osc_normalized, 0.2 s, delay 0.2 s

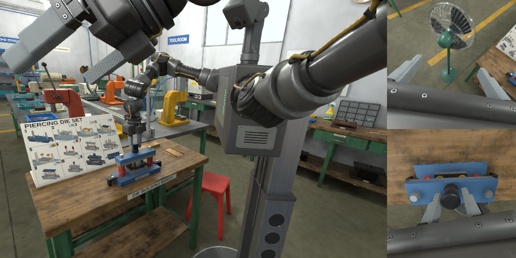R 523 -165 162, 0 0 -100, -53 -85 1, 39. L 409 449 530, 80 4 -60, -6 -99 -15, 110. Base. Camera 237 702 536, -1 -96 -29, -100 -1 6

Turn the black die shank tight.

[0.000, 0.000, 0.000, 0.006, 0.001, 0.616, 0.29, 0.000, 0.000, 0.000, 0.000, 0.000, 0.000, -1.00, 0.000, 0.000, 0.000]
